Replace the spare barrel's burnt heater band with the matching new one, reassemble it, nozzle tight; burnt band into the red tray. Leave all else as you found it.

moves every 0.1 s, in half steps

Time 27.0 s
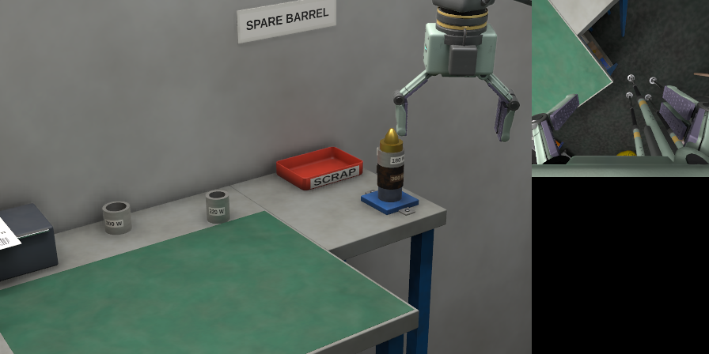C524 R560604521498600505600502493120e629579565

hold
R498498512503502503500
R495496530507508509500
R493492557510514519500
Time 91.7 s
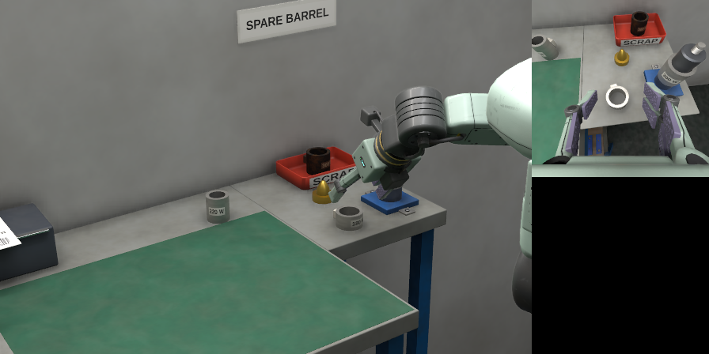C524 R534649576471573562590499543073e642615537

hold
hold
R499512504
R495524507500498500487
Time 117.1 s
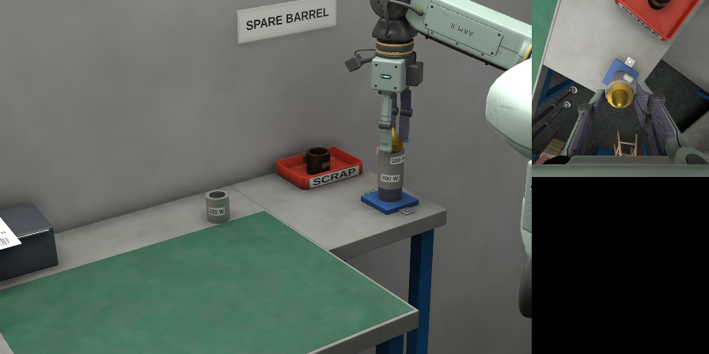C524 R551635600500600500544500590049e618601546

R501498498500382500500
R500500500500382500500
R499502502500384500500e501494496
R498500499500384500500
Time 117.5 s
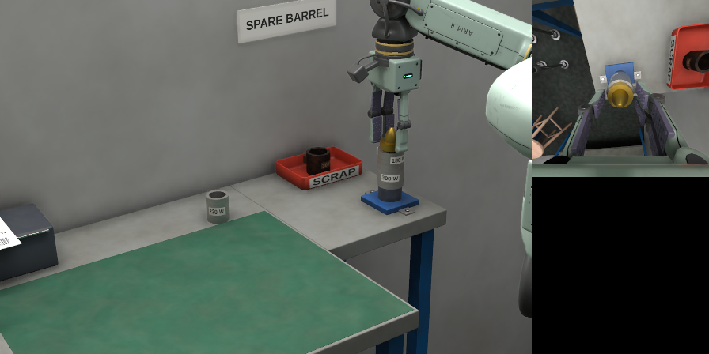C524 R551635600500600500448500585049e618601546

R501498498500386500500
R500502500500384500500e501498498
R499500502500384500500e502490494
R500498500500386500500
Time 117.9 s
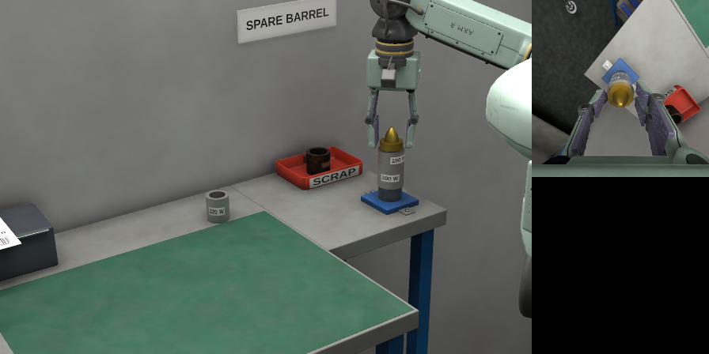C524 R551635600500600500401500514049e618601546

R500500500500382500500
R500502500500384500500
R500500500500390500480e501494496
R500500500500432500500
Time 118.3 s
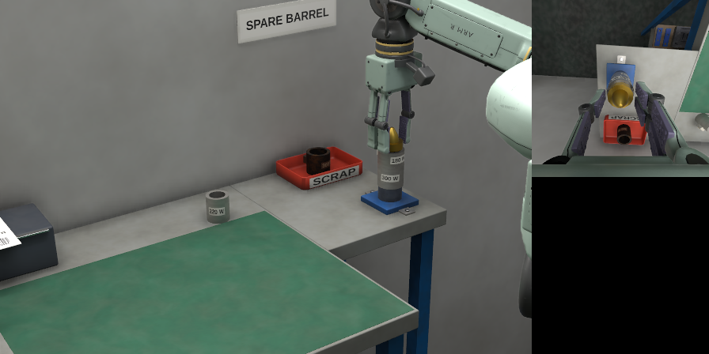C524 R551635600500600500422500438045e618602547

R500498500500478500500e502488494
hold
hold
hold
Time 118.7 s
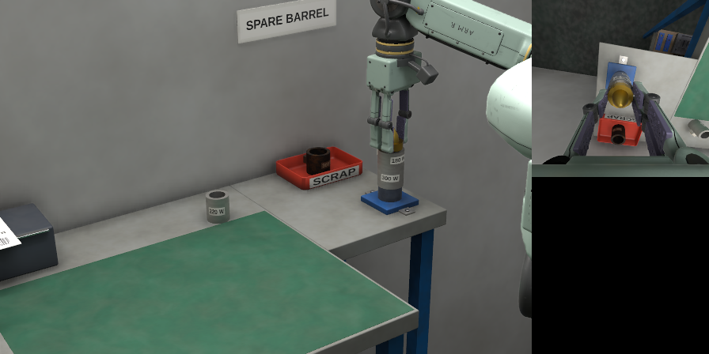C524 R551635600500600500425500434039e619601546

hold
hold
hold
hold
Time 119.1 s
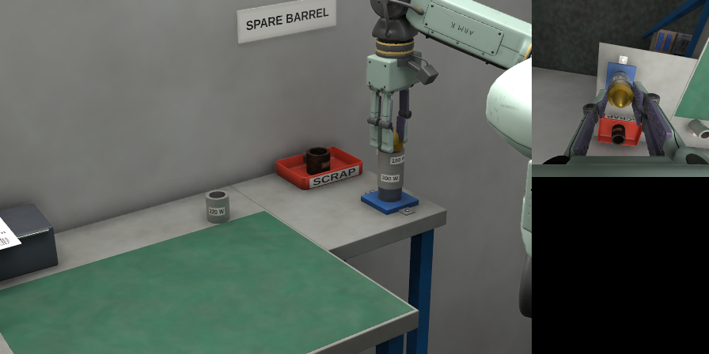C524 R551635600500600500425500434039e619601546

R500500500500550500500
R500500500500598500500
R500500500500616500500
R500500500500618500500
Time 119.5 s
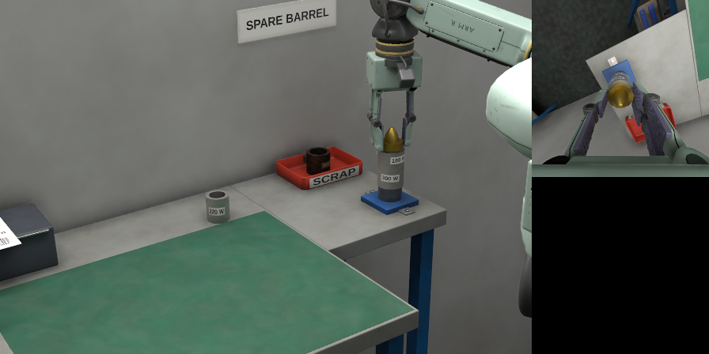C524 R551635600500600500400500498039e619598545

R500500500500616500500
R502500501500616500500
R502500501500616500500
R502500501500614500500
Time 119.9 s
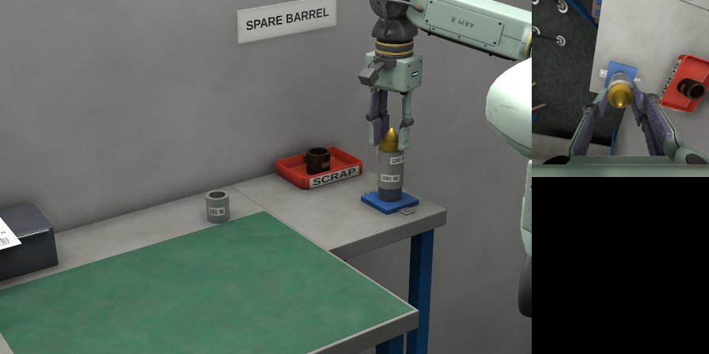C524 R551635600500600500435500576039e619594543

R502500501500616500500
R502500501500618500500e499494497
R502500501500620500500
R502500501500618500500e501504503
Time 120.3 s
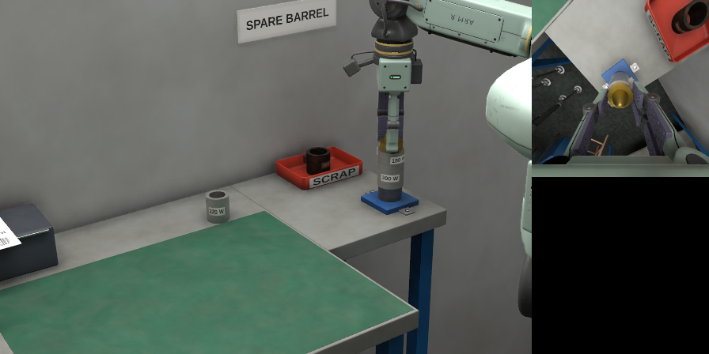C524 R551635600500600500519500598039e618591542

R503500499500618500500
R503500499500614500500e501506503
R503500499500618500500
R503500499500618500500e501496498
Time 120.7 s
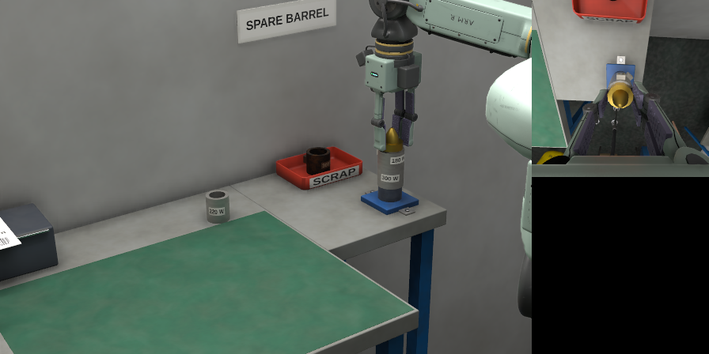C524 R551635600500600501588500547039e618591542

R503500499499616502500e500506504
R501500498499616502500
R501500498499614502500e502504501
R501500498499618502500
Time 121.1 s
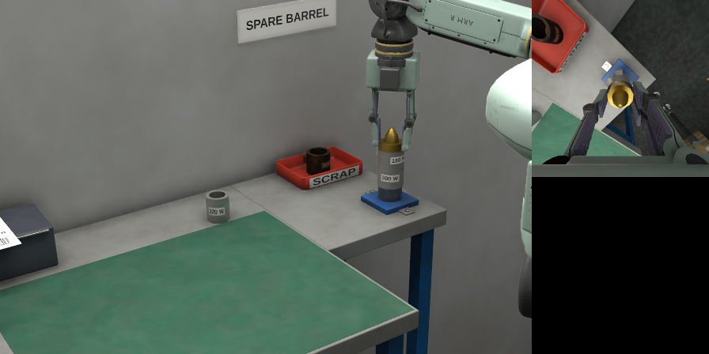C524 R551635600500600500593500463039e618591542

R501500498499616502500e503500499
R501500498499618502500e503506503
R501500498499618502500
R501500498500616500500e504504501
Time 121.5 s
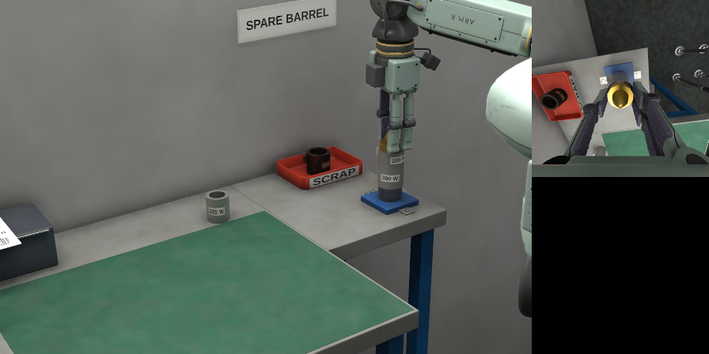C524 R551635600500600500529500404039e618590542

R500500500500614500500
R500500500500608500500
R500500500500570500500
hold
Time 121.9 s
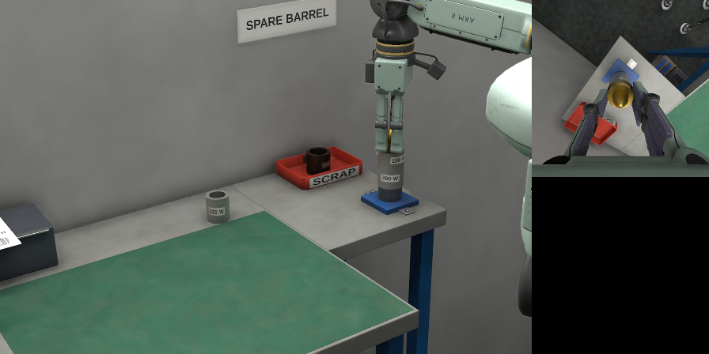C524 R551635600500600500467500406039e618589541

R500500500500504500500
hold
hold
R500500500500498500510
hold
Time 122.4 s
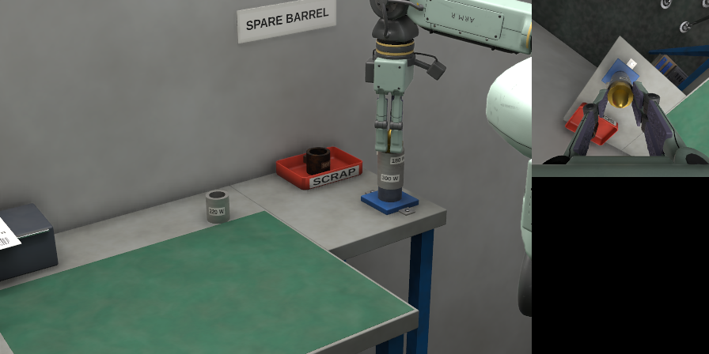C524 R551635600500600500467500406039e618588541

R500500500500500500500
hold
R500500500500492500500
R500500500500456500500
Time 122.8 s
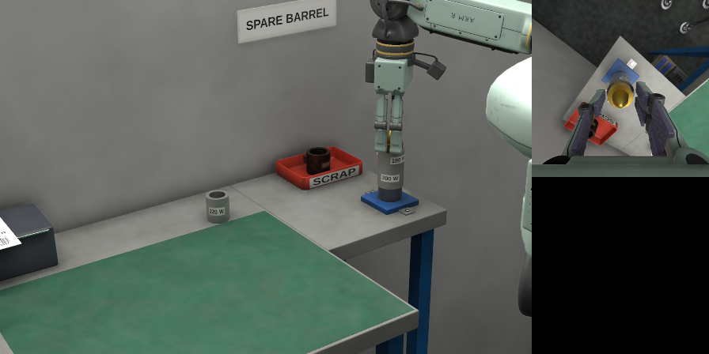C524 R551635600500600500469500405049e618589541

R500500500500418500500
R500500500500400500500e504530512
R498500499500398500500
R500502500500398500500
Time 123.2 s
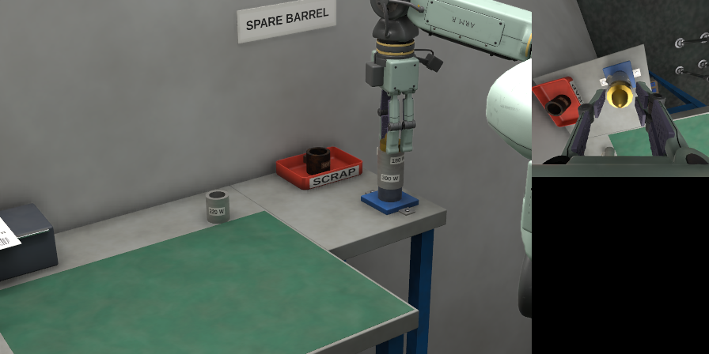C524 R551635600500600500537500407049e619594543

R500500500500398500500
R500500500500398500500
R500502500500398500500
R500500500502398501500
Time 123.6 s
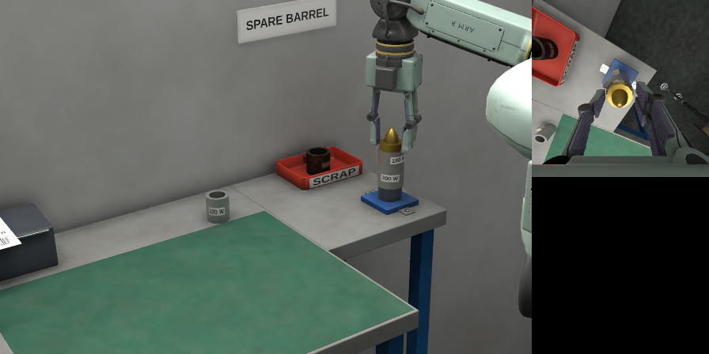C524 R551635600500600500592500461049e619598545

R500500500500398500500
R500500500500398500500
R499500502500398500500
R500500500500396500500e501496498
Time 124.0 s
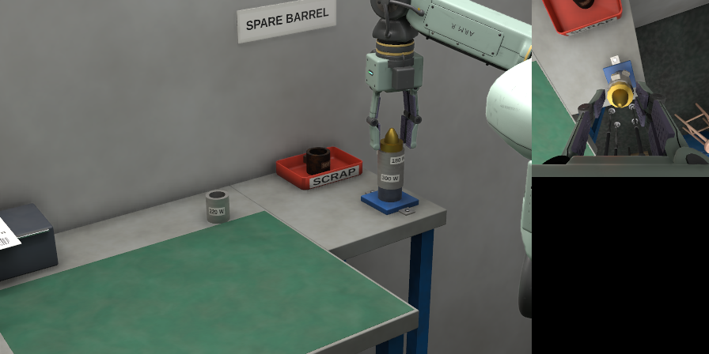C524 R551635600500600500593500536049e619602546

R500502500500396500500
R500500500500396500500
R500502500500404500500
R500500500500440500500
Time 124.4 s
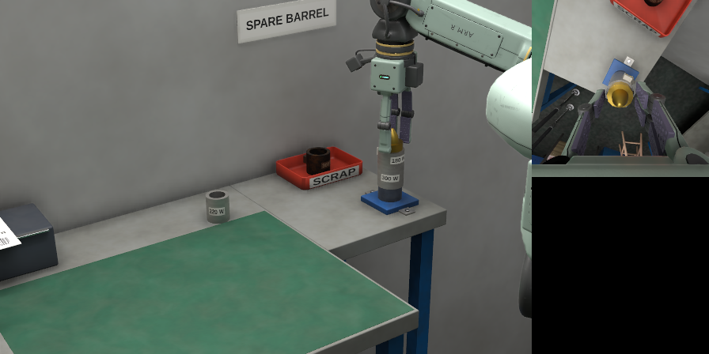C524 R551636600500600500542500591049e619603547

R498500499500478500500
R500500500
R500500500500500500480
hold
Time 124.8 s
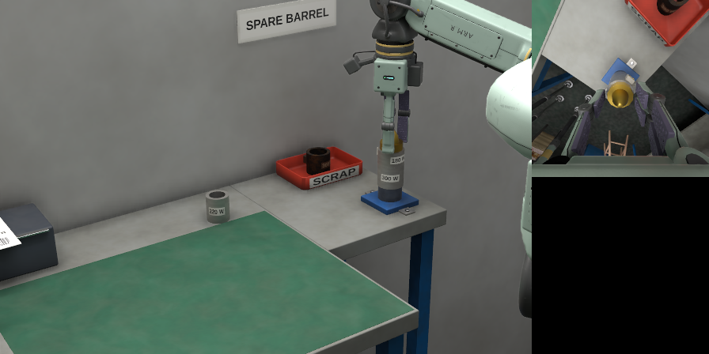C524 R551635600500600500533500594049e618603547

hold
hold
hold
hold
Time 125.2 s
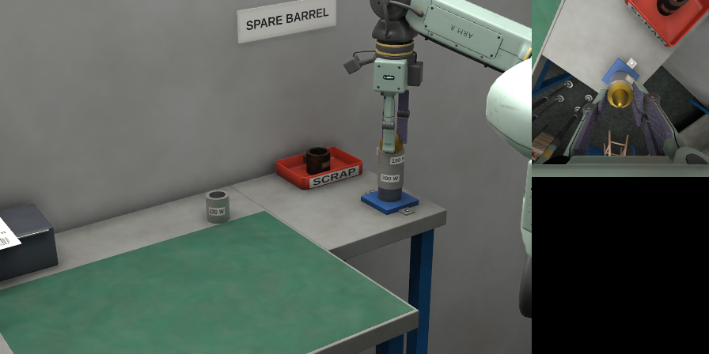C524 R551635600500600500533500594039e618603547

hold
hold
hold
hold
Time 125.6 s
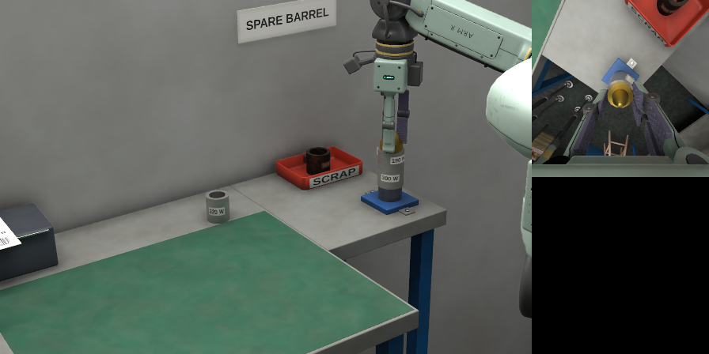C524 R551635600500600500533500594039e618603547

R500500500500526500500
R500500500500554500500
R500500500500562500500
R500500500500560500500
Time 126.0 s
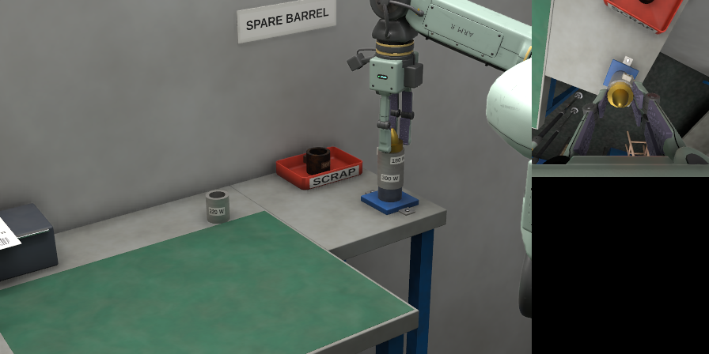C524 R551635600500600500556500583039e619601546

R500500500500558500500
R500500500500556500500
R500500500500550500500
R500500500500550500500
